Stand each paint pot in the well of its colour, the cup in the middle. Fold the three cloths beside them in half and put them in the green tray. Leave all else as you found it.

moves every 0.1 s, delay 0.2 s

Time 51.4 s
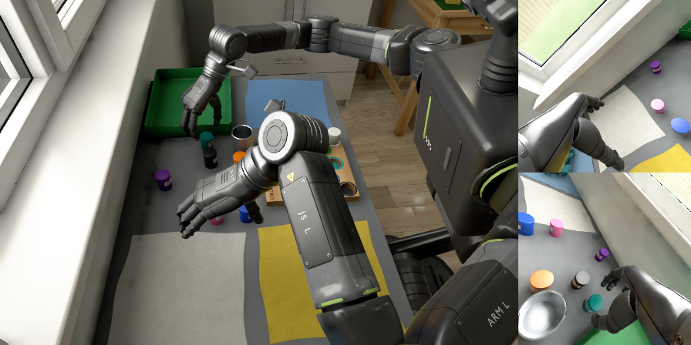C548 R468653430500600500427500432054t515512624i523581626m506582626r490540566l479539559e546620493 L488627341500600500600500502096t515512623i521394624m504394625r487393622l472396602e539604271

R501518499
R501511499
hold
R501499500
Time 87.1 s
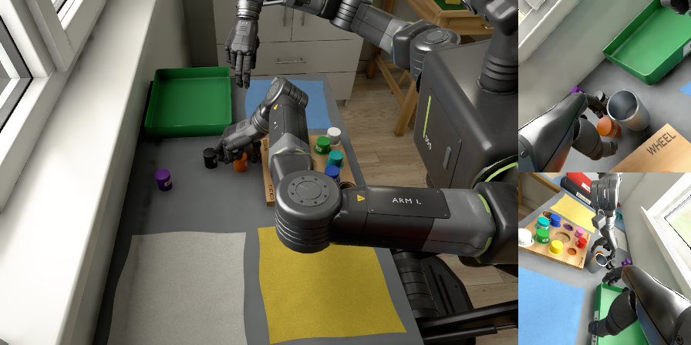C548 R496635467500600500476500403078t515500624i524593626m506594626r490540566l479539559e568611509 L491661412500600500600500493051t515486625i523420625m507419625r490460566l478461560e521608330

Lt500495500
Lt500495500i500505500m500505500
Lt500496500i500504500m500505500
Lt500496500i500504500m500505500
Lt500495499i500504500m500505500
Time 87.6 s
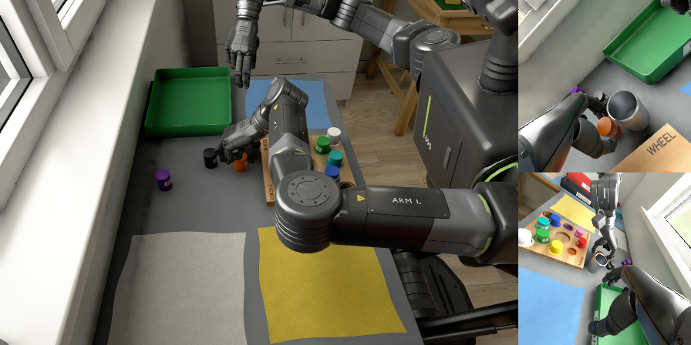C548 R496635467500600500476500403078t515500624i524593626m506594626r490540566l479539559e568611509 L491661412500600500600500493039t515481625i523426625m507426625r490460566l478461560e521608330

Lt500495499i500504500m500505500
Lt500496500i500504500m500505500
Lt500502500i500504500m499500500
Lt500499500i500499500m500501500
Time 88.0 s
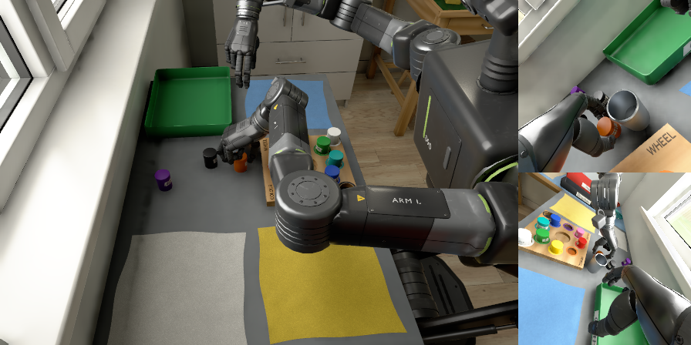C548 R496635467500600500476500403078t515500624i524593626m506594626r490540566l479539559e568611509 L491661412500600500600500493030t515476624i524431625m507431625r490460566l478461560e521608330

Lt501493499i500501500m500503499r500500499l500500499
Lt501486497i499503499m500506498r500500497l501500497
Lt501490498m500505498
Lt500490498i499506499m500507498r500500497l501499497
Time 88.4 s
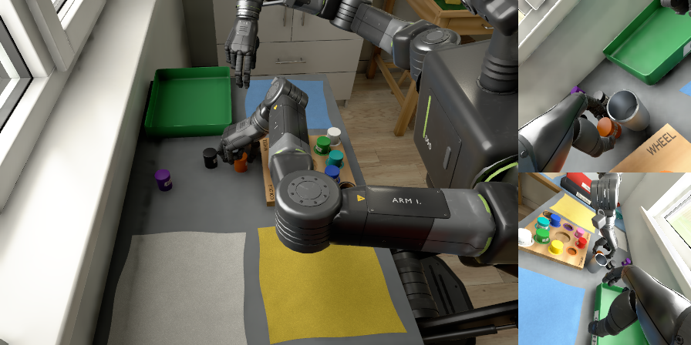C548 R496635467500600500476500403078t515500624i524593626m506594626r490540566l479539559e568611509 L491661412500600500600500493029t515476624i524431625m507432625r490460565l478461559e521608330

Li500506499r500500497l501500498
Ll500500498
Lt500489498r500500497l500500498
Ll500500498
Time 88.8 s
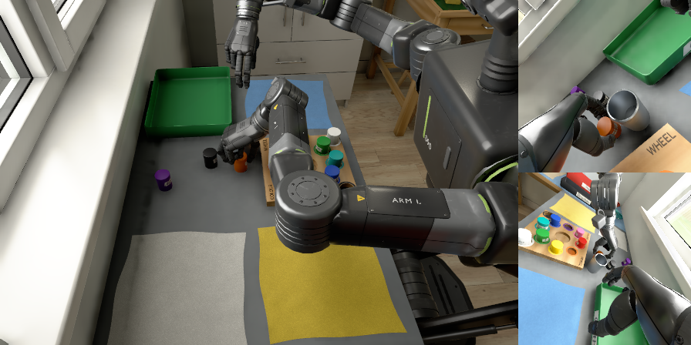C548 R496635467500600500476500403078t515500624i524593626m506594626r490540566l479539559e568611509 L491661412500600500600500493027t515475624i524432625m507432625r490460561l479460555e521608330

L501498499t501488497r500499497l500499498
L501493499m499507498l500499498
L501487499r500499498l500499498
L500482498t501488497r500499498
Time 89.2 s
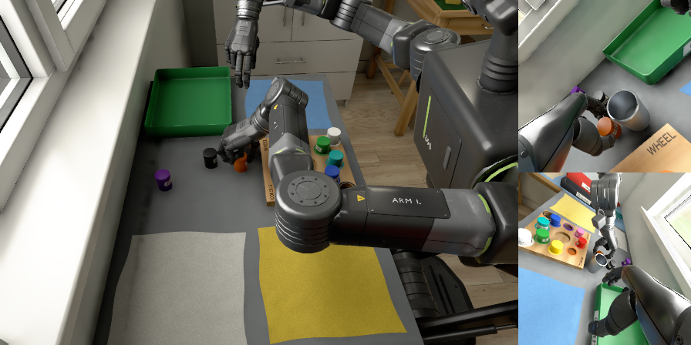C548 R496635467500600500476500403078t515500624i524593626m506594626r490540566l479539559e568611509 L491661412500600500600500493027t515475624i524432625m507432625r490459558l479459553e521607330

L500479498l500499499
L501476498
L504475499500501500500r499498499
L511476500500505500500
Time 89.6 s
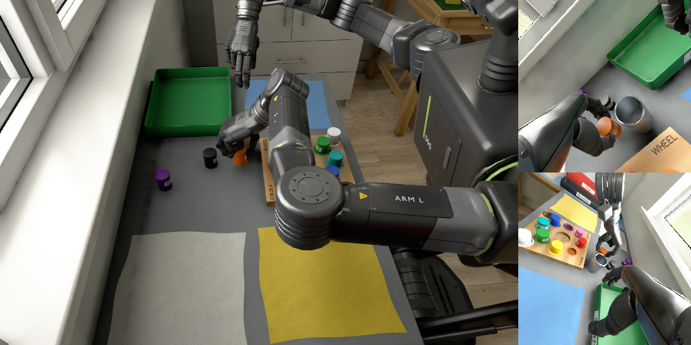C548 R496635467500600500476500403078t515500624i524593626m506594626r490540566l479539559e568611509 L491654411500600500600500493027t515475624i524432625m506432626r490458556l478458551e521605330

L519480501500509500500e500488495
L525487502500513500500e500491493
L529493504500516500500e500497492
L531498506500518500500e500501494
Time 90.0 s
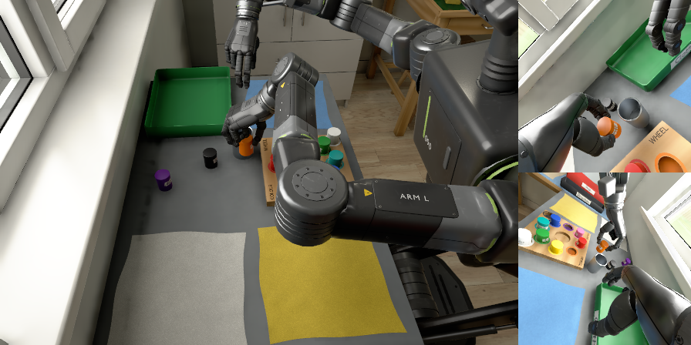C548 R496635467500600500476500403078t515500624i524593626m506594626r490540566l479539559e568611509 L498645412500600500598500482027t515475624i524432625m506432626r490457556l478458551e521599327

L530499509500519500500e500502498
L529499512500519499500e500502502
L527500514501518499500e500502504
L524503514501517500500
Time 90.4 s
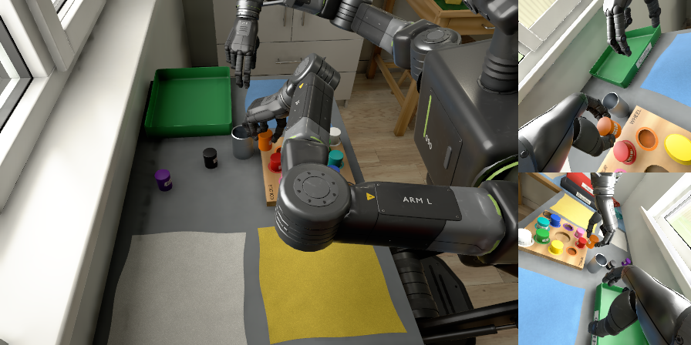C548 R496635467500600500476500403078t515500624i524593626m506594626r490540566l479539559e568611509 L508645415499600499591500460027t515475624i524432625m506432626r490457556l478458551e521599326

L520507512500515500500
L515511509500512500500
L510514505500510500500
L505515502
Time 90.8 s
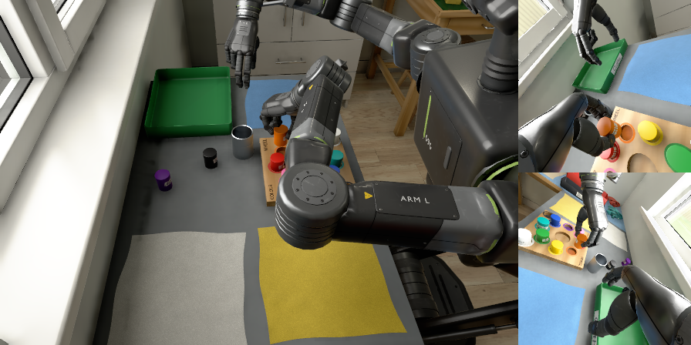C548 R496635467500600500476500403078t515500624i524593626m506594626r490540566l479539559e568611509 L518647421500600500580500440027t515475624i524432625m506432626r490457556l478458551e521600327

L502513499
L501507499
L500502499501500500500
hold
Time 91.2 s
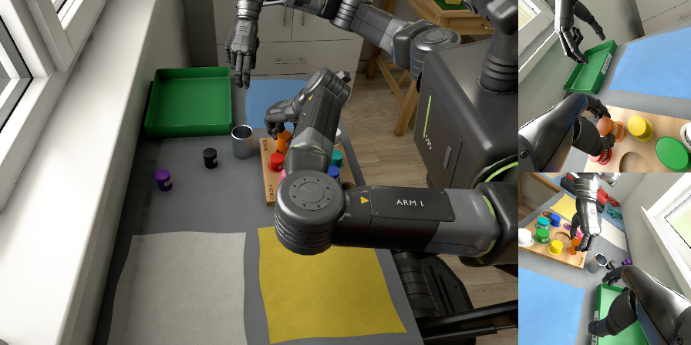C548 R496635467500600500476500403078t515500624i524593626m506594626r490540566l479539559e568611509 L519653422500600500576500435027t515475624i524432625m506432626r490457556l478458551e521605327

hold
L501500499
L500502499
L500504499
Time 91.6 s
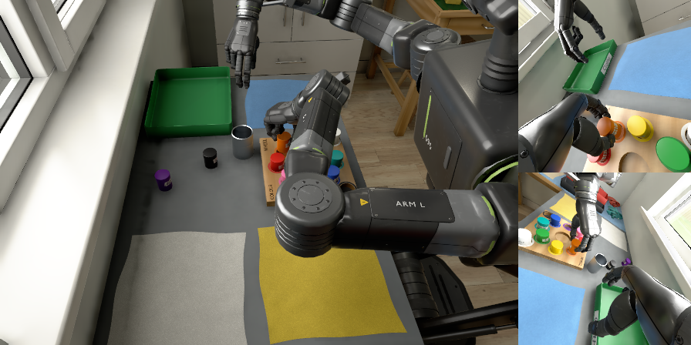C548 R496635467500600500476500403078t515500624i524593626m506594626r490540566l479539559e568611509 L519654422500600500575500434027t515475624i524432625m506432626r490457556l478458551e521605327

L500506499
L501507499
L501507499
L501505499
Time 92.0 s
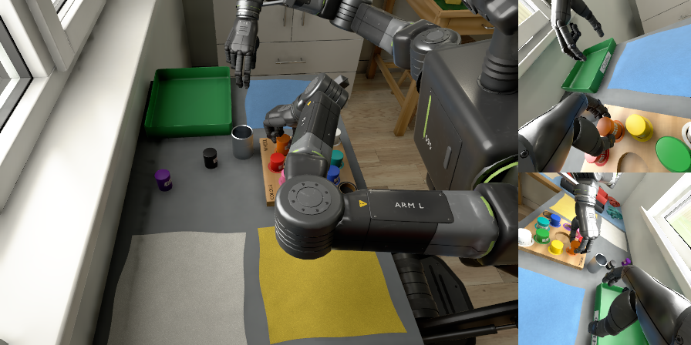C548 R496635467500600500476500403078t515500624i524593626m506594626r490540566l479539559e568611509 L519656422500600500575500434027t515475624i524432625m506432626r490457556l478458551e521607327

L501504499
L501504499
L501503500
hold
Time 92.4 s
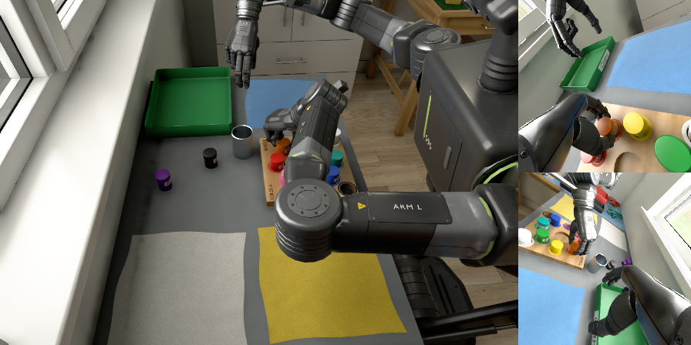C548 R496635467500600500476500403078t515500624i524593626m506594626r490540566l479539559e568611509 L519659422500600500576500434027t515475624i524432625m506432626r490457556l478458551e521609327

L501500499
hold
hold
Lt500490498m500505498
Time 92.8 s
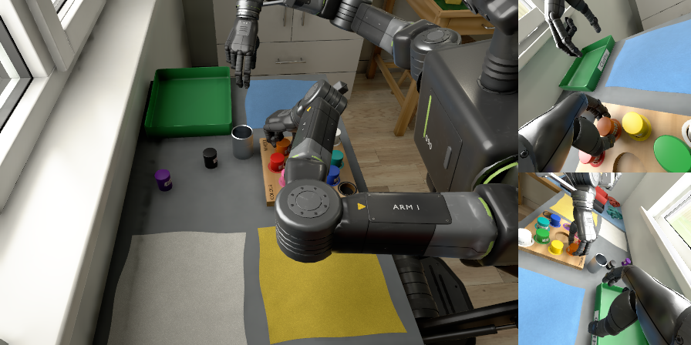C548 R496635467500600500476500403078t515500624i524593626m506594626r490540566l479539559e568611509 L519659422500600500576500434027t515475624i524432625m506433625r490457556l478458551e521609327

Lt500497500i500502500m500502500
Lt500501500i500499500m500499500
Lt500501500i500498500m500499500
Lt500502500i500498500m500498500
Lt500502500i500497500m500497500
Lt500505500i500495500m500493500r500501501l500501501
Lt500506500i500493500m500493500r500501502l500500503
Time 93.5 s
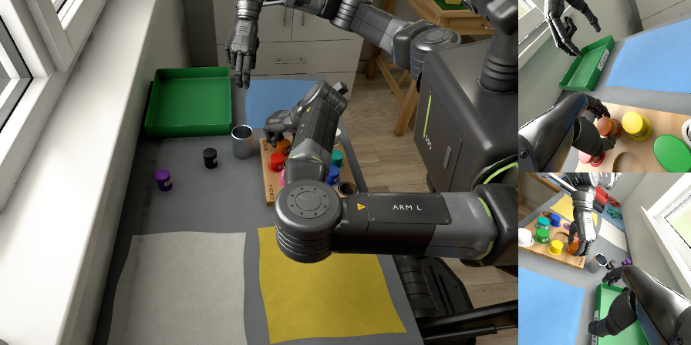C548 R496635467500600500476500403078t515500624i524593626m506594626r490540566l479539559e568611509 L519660422500600500576500434032t515478624i524430625m506430626r490457556l478458551e521609327

Lr500502506l500501504
Lr500501504l501503504
Lr500501506l501502505
Lr500501505l500500503
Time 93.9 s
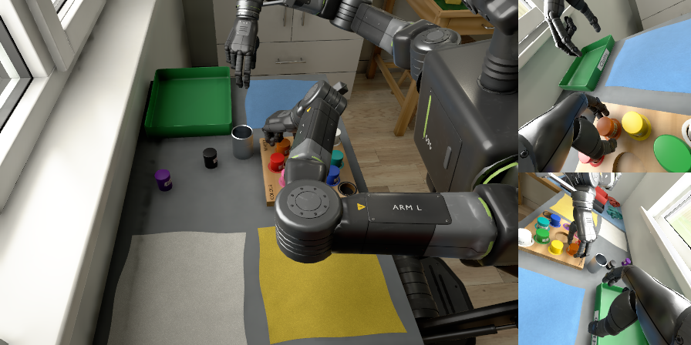C548 R496635467500600500476500403078t515500624i524593626m506594626r490540566l479539559e568611509 L519660422500600500576500434045t515483624i524423625m506423626r490459561l478460555e521609327

L501497499r500501503l500500503
L501491499r500500502
L500482499r500500501l501500501
L500475499l501500501e499483502
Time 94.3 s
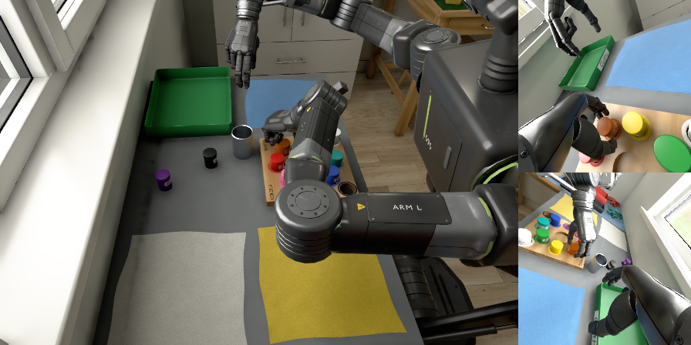C548 R496635467500600500476500403078t515500624i524593626m506594626r490540566l479539559e568611509 L519659422500600500576500434045t515483624i524423625m506423626r490460565l478461559e521609327

L498473498500499500500
L491474493500496500500
L481478488500494500500t500503500i500498500m500497500
L473487483500492500500t500504500i500496500m500496500
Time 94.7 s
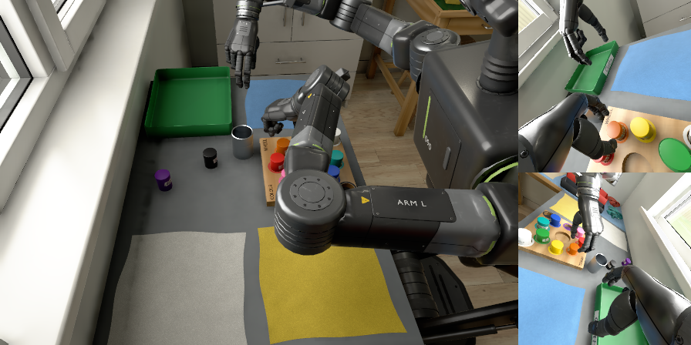C548 R496635467500600500476500403078t515500624i524593626m506594626r490540566l479539559e568611509 L517648421500600500577500436045t515483624i524423625m506423626r490460566l479461560e521602326

L468494481500491500500
L464498479500490500500
L462500478500490500500e501499486
L460501479500490500500e501499489
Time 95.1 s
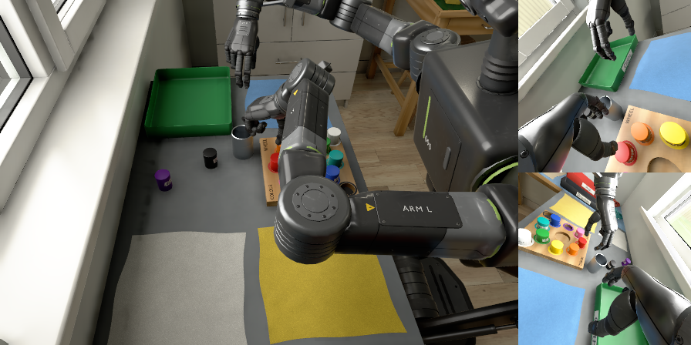C548 R496635467500600500476500403078t515500624i524593626m506594626r490540566l479539559e568611509 L504645414500600500585500447053t515487624i524419625m506419626r490460566l479461560e521601320

L458502481500490500500e500501494
L457506484500490500500e500504499
L456507485500489501500
L458506486500490501500
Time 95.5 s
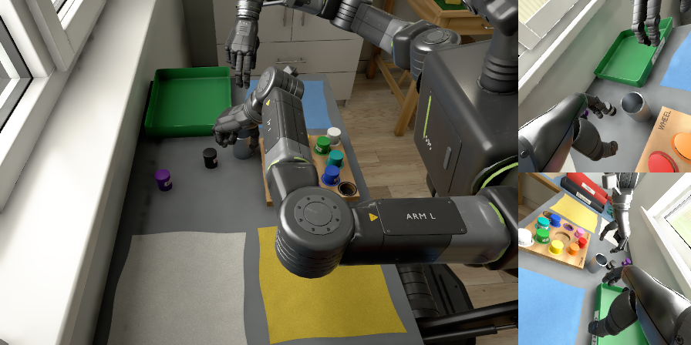C548 R496636467500600500476500403078t515500624i524593626m506594626r490540566l479539559e568611509 L486647406501600500591499459053t515487624i524419625m506419626r490460566l479461560e521602317

L458507487500490501500
L459506488500490501500
L462506488500491501500
L465505489500492501500
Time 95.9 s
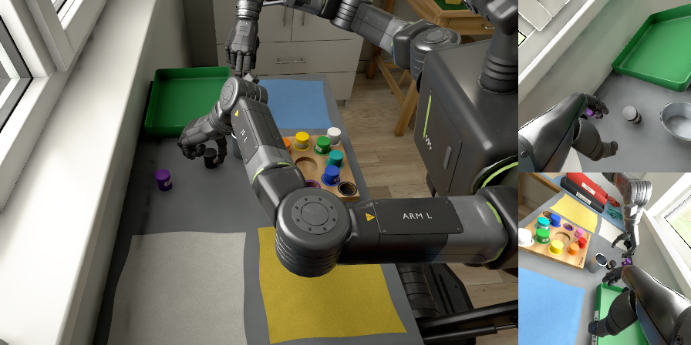C548 R496635467500600500476500403078t515500624i524593626m506594626r490540566l479539559e568611509 L468650401501600500596499473053t515487624i524419625m506419626r490460566l479461560e521604320

L467504491500492501500e500501517
L470504493500493501500e500500519
L473503494501494501500
L477503495500496500500
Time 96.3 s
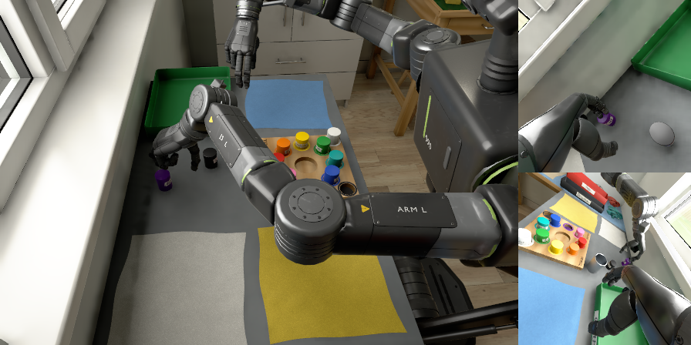C548 R496635467500600500476500403078t515500624i524593626m506594626r490540566l479539559e568611509 L453653397500600500599500484053t515487624i524419625m506419626r490460566l479461560e521605326

L481502496
L490501497500500501500
L497499498
L501498499
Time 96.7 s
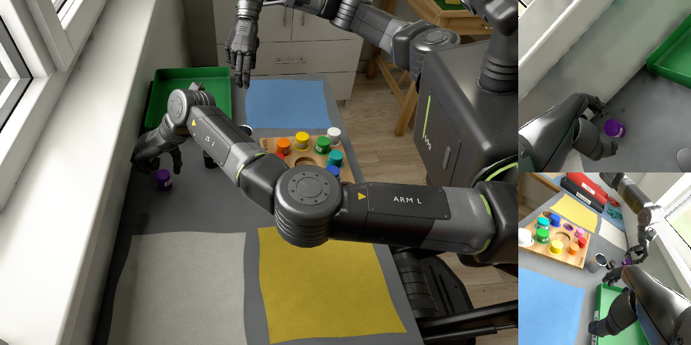C548 R496635467500600500476500403078t515500624i524593626m506594626r490540566l479539559e568611509 L446654396501600500599499488053t515487624i524419625m506419626r490460566l479461560e521606331

hold
hold
hold
L501506499
L501512499
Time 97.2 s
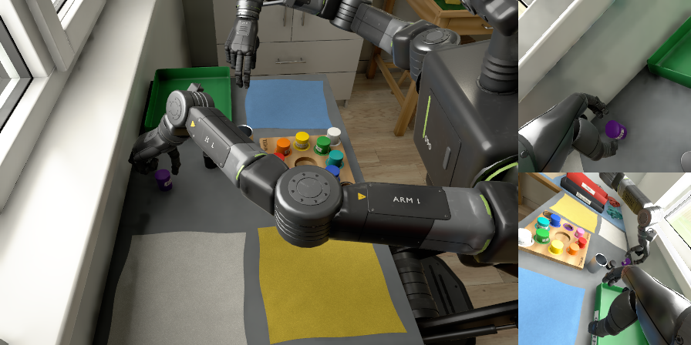C548 R496635467500600500476500403078t515500624i524593626m506594626r490540566l479539559e568611509 L445654396500600500599500487053t515487624i524419625m506419626r490460566l479461560e522606331

L501516499
L501515499
L502510499
hold
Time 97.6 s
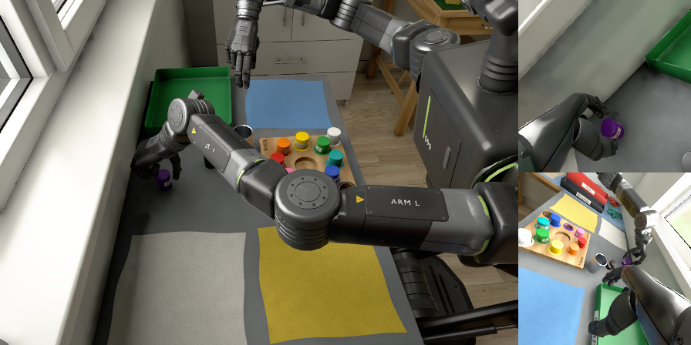C548 R496635467500600500476500403078t515500624i524593626m506594626r490540566l479539559e568611509 L445660396500600500599500487053t515487624i524419625m506419626r490460566l479461560e522609332

hold
hold
Lt500494500i500505500m500506500
hold
Li500505500m500506500
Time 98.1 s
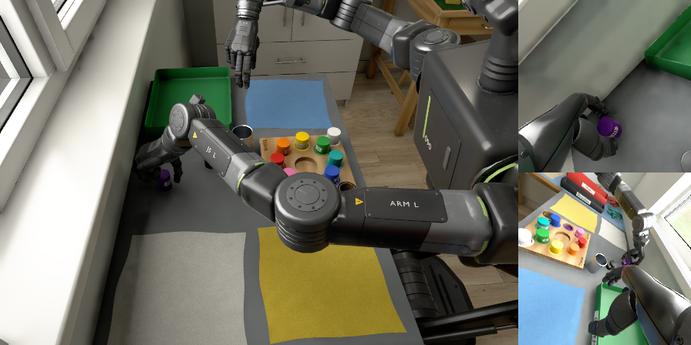C548 R496635467500600500476500403078t515500624i524593626m506594626r490540566l479539559e568611509 L445661396500600500599500487053t515487624i524419625m506419626r490460566l479461560e522610332

Lt500496500i500505500m500506500
Lt500496500i500505500m500506500
Lt500496500i500505500m500506500
Lt500496500i500505500m500506500
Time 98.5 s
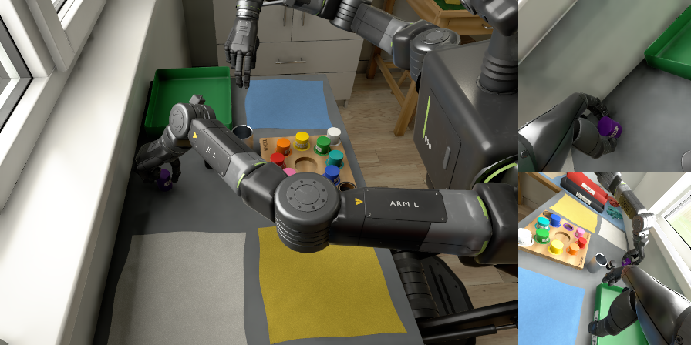C548 R496635467500600500476500403078t515500624i524593626m506594626r490540566l479539559e568611509 L445661396500600500599500487038t515481624i524426625m506428626r490460566l479461560e522610332

Lt500496500i500505500m500506500
Lt500495500i500505500m500501499
Lt500500499i500506500m500500499
Lt500495499i499502500m500504499
